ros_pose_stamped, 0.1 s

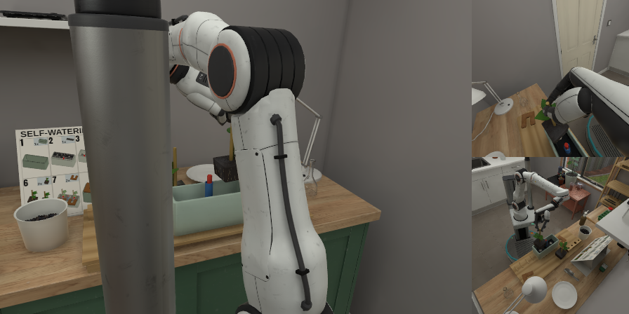R 624 64 379, 63 -31 -71, -44 -90 0, 0, tips 22 55 176, 23 82 177, 10 64 89, -14 61 80, -31 59 72. Base. Camera -253 102 579, 93 -6 -35, -5 -100 5
pose: {position: {x: 0.6241, y: 0.0642, z: 0.3792}, orientation: {x: 0.901, y: -0.211, z: 0.370, w: 0.086}}
gripper: {position: 0.0000}
thumb: {thumb_x: 0.0219, thumb_y: 0.0549, thumb_z: 0.1760}
index: {index_x: 0.0226, index_y: 0.0819, index_z: 0.1775}
middle: {middle_x: 0.0095, middle_y: 0.0636, middle_z: 0.0889}
ring: {ring_x: -0.0141, ring_y: 0.0610, ring_z: 0.0797}
little: {little_x: -0.0311, little_y: 0.0593, little_z: 0.0723}
base: {forward: 0.0000, left: 0.0000, turn_left: 0.000}

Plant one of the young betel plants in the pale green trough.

pose: {position: {x: 0.6218, y: 0.0646, z: 0.3674}, orientation: {x: 0.889, y: -0.255, z: 0.365, w: 0.106}}
thumb: {thumb_x: 0.0232, thumb_y: 0.0650, thumb_z: 0.1729}
index: {index_x: 0.0245, index_y: 0.0716, index_z: 0.1739}
middle: {middle_x: 0.0094, middle_y: 0.0632, middle_z: 0.0891}
ring: {ring_x: -0.0142, ring_y: 0.0608, ring_z: 0.0796}
little: {little_x: -0.0306, little_y: 0.0592, little_z: 0.0723}
base: {forward: 0.0001, left: -0.0001, turn_left: 0.000}
